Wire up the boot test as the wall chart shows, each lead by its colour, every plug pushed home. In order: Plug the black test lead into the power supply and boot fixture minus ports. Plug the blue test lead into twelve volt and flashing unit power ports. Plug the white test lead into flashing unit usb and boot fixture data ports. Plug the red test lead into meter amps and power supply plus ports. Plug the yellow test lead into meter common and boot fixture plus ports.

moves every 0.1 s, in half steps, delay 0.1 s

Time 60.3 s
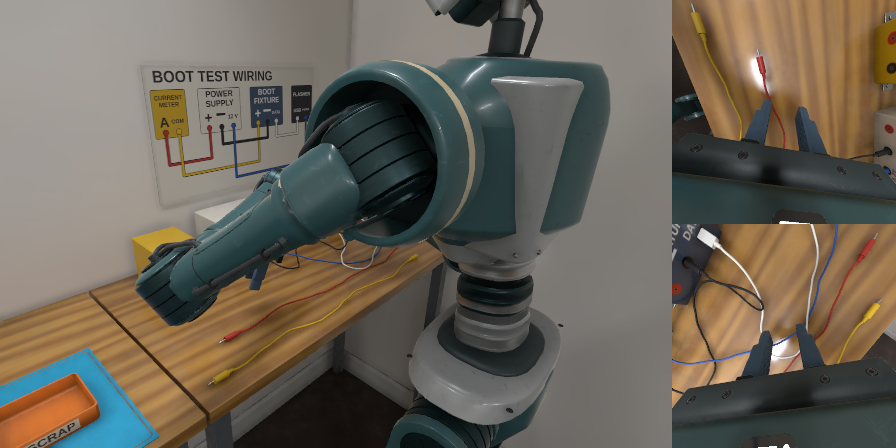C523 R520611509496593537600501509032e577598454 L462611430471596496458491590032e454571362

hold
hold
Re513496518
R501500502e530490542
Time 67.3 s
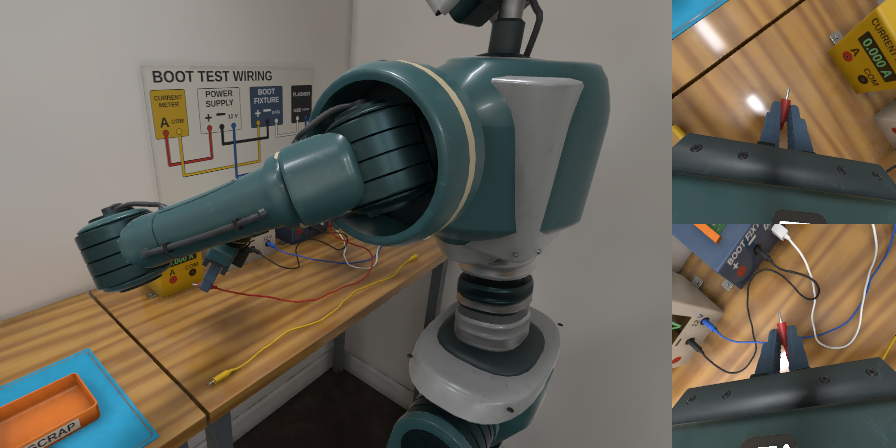C523 R495606499485588545597504524011e574589476 L437614429453588506506497600011e443555354

R394520432503460500500e437496475 L472518526500546506500
R398532437504458499500 L474524525500544506500
R400546437506456500500 L475530523500544506500
R403556440504456502500 L480534522500544506500
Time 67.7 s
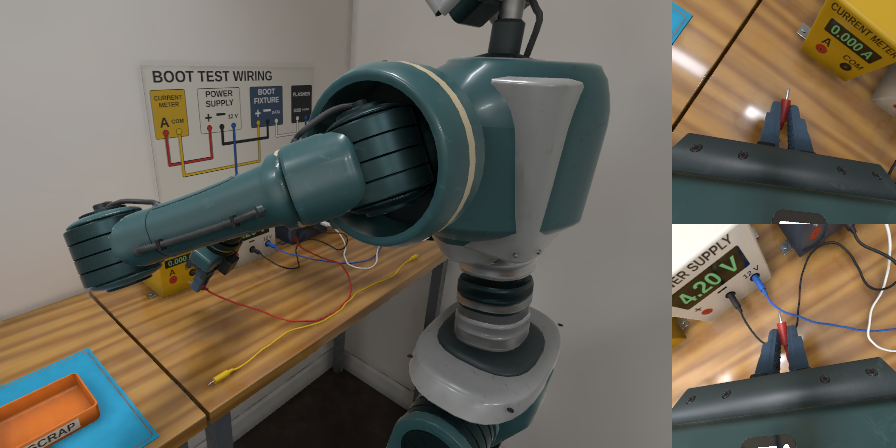C523 R473611485473587542586502551011e560587471 L431618434454586520537498593011e442553351

R410560445504456502500 L480536522501540504500
R416556456504460502500 L478534521500534503500
R433548470501470502500 L479528518500524503500
R454534489501484502500 L484518516501512502500
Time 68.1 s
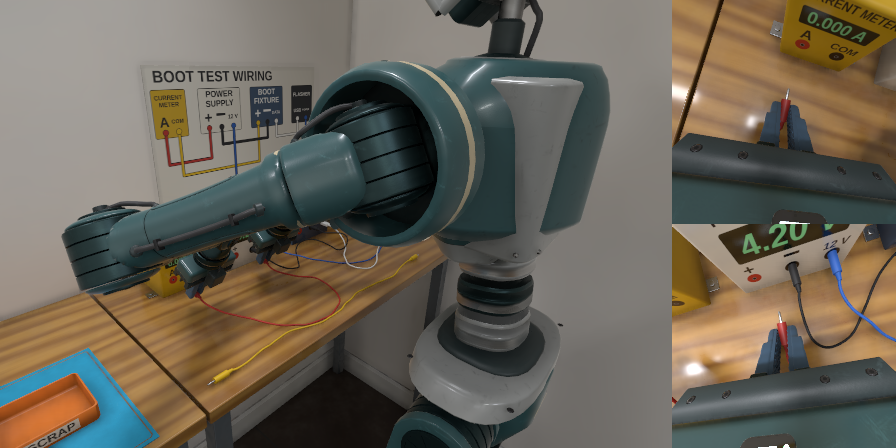C523 R454623474461585536567500574011e551585467 L427625439458585532561500579011e442554350

R476520499500492500500 L491510511500504500500
R490508503 L495504504
hold
L500500500
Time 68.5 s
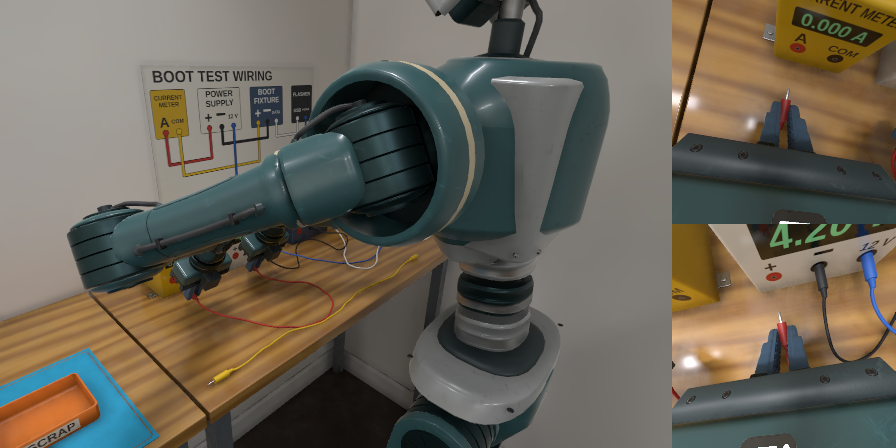C523 R449626473459585534563500578011e546583465 L425627441459585533563500577011e442554352

hold
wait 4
R497500505499500498500 L495498504499500498500
R492500509496502495500 L488498510496500495500
R480496517491504492500 L477496519492502491500
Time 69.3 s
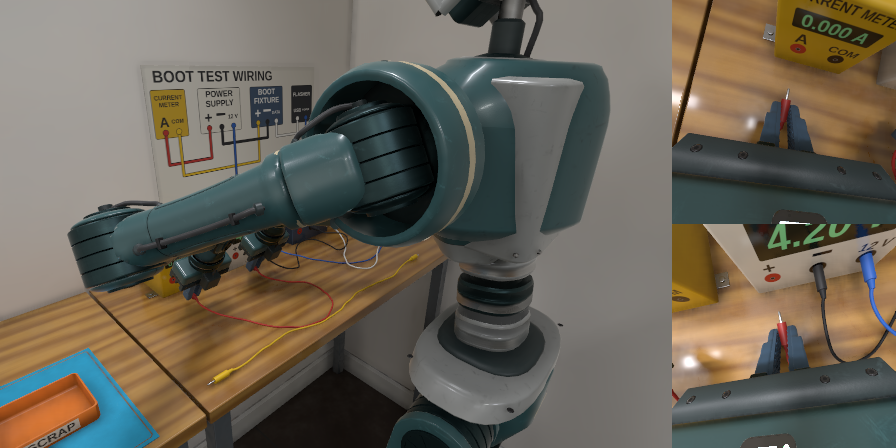C523 R449626474460585533563500577011e546583465 L424627441460586533563500577011e442554352

R474494522487504487500 L472496526490502488500
R472494523488502486500 L466496528488502486500
R474494522490502488500 L468494527490502488500
R479496518494502492500 L474496522494500492500
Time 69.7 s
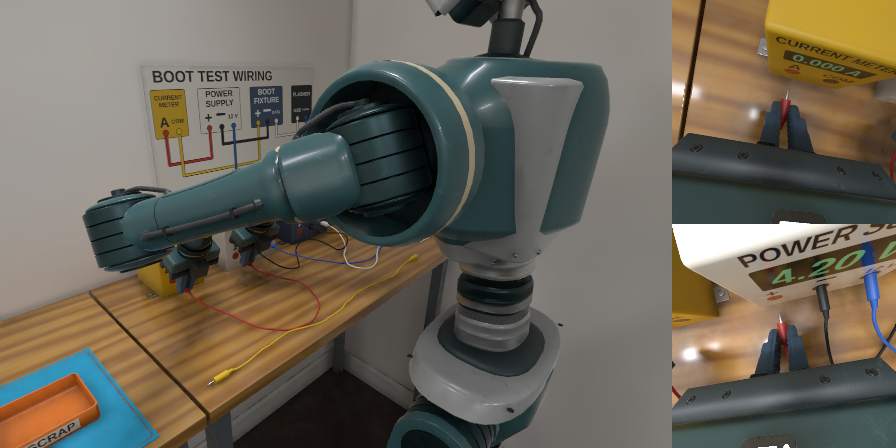C523 R443626479469591526565500576011e536574465 L418626447469591526565500576011e442552362

R483496514 L480496517496500495500
R488498510 L486498512
R491498508 L489498509
hold
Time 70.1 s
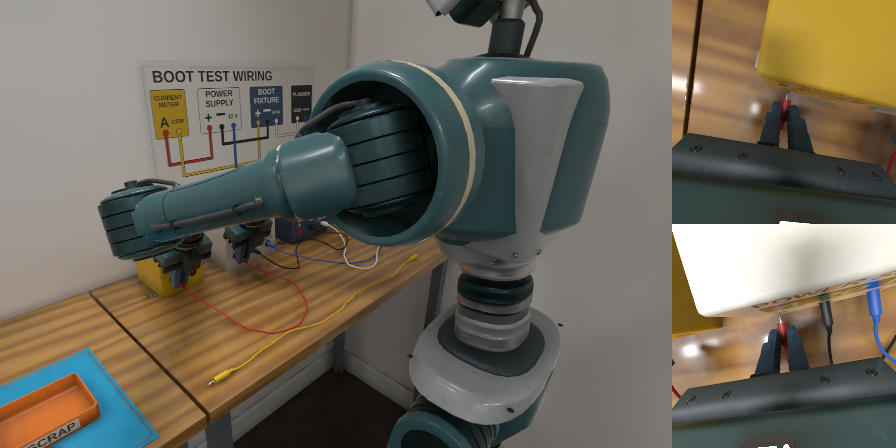C523 R441625481471592525565500576011e532570464 L415626450472593524565500576011e443551366

R497498505
L495498504
hold
R497498505
R492496509 L491498508503500503500
R486496514 L485496513
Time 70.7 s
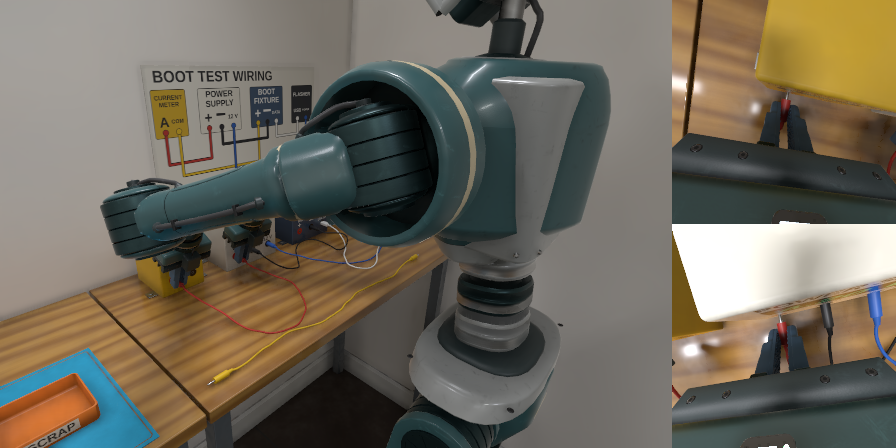C523 R440625481471593525565500576011e531570464 L414626450471593524565500576011e444551366

R484496516503500503500 L483496514503500503500
R484496516504500505500 L482496515504500505500
R481494518505500506500 L480494517
R480494520 L480494517
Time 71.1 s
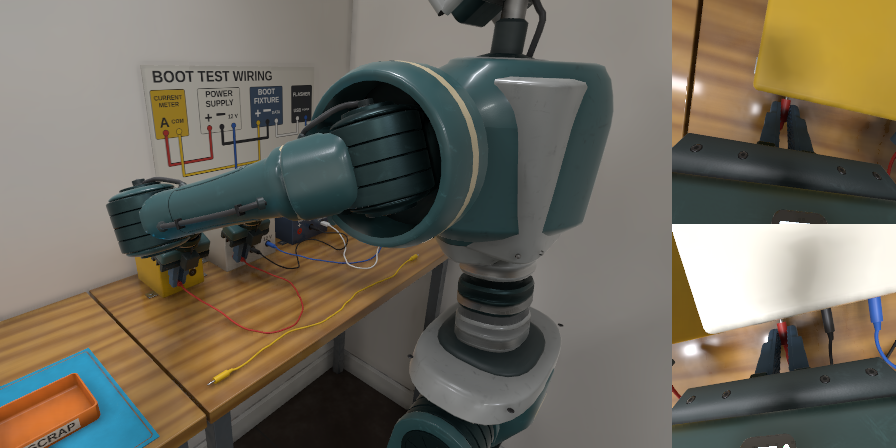C523 R439625482471593524565500576011e529568463 L413626451471593524565500576011e444552368

L483494514
R487494513 L485494513
R492496509504500505500 L489496509
R497498505501500502500 L495498504504500502500
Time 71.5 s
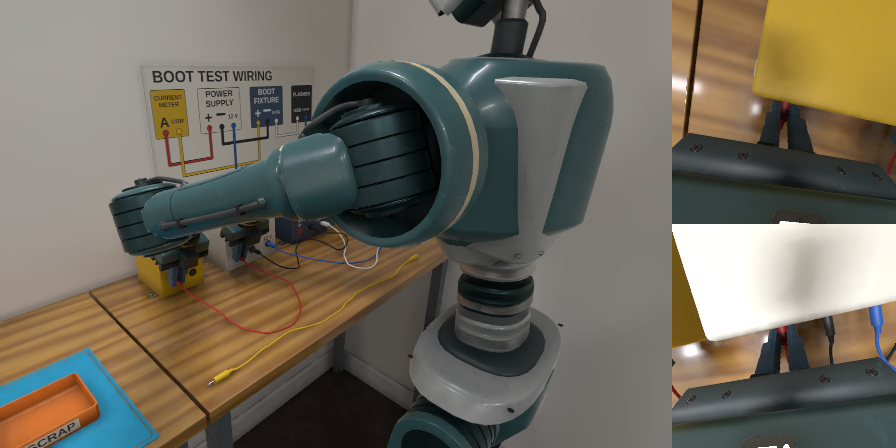C523 R439625482471593525565500576011e529567463 L413626451471593524565500576011e444552369

R498498504
L495498504501500502500
hold
hold
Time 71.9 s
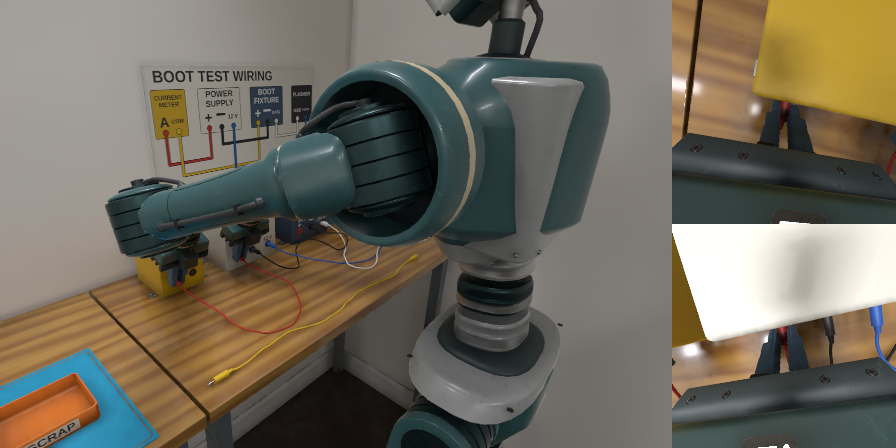C523 R439625482471593524565500576011e529568463 L413626451471593524565500576011e444552368

R501500502 L498498501500500500500
R504500499500500500500 L502500499
L503500497
hold
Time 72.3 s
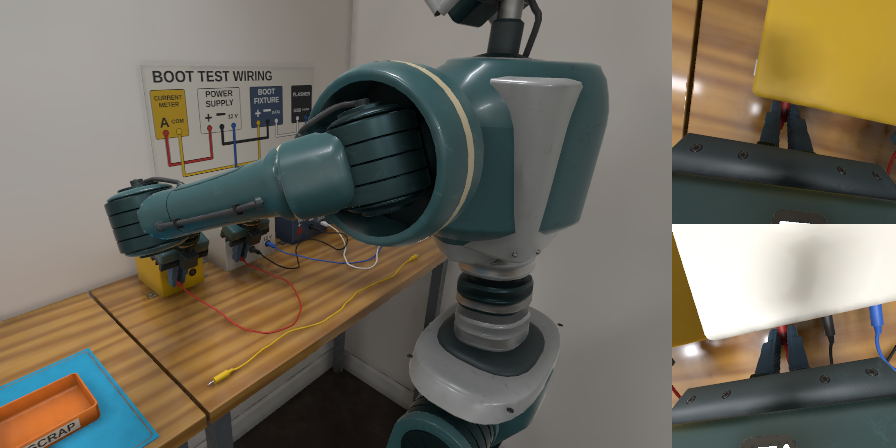C523 R439625482471593524565501576011e530568463 L413626451472593524565500576011e444551368

hold
R503500500500502497521 L502500499499500498522
hold
L500500500
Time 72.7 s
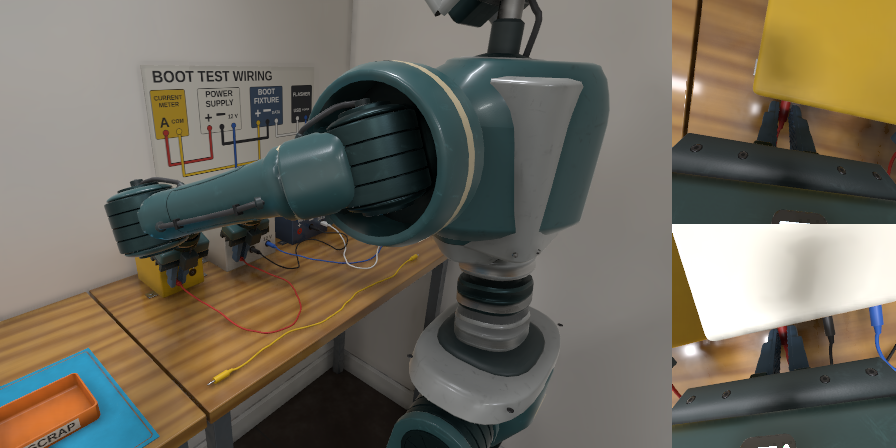C523 R439625482472593524565500576015e529568463 L413626451472593524565500576019e444551368

hold
R505492496 L503492497500498500500e495490497
R514482491500504500500 L511482491500496500500e491484486
R532470491500510503500 L519470482500492500500
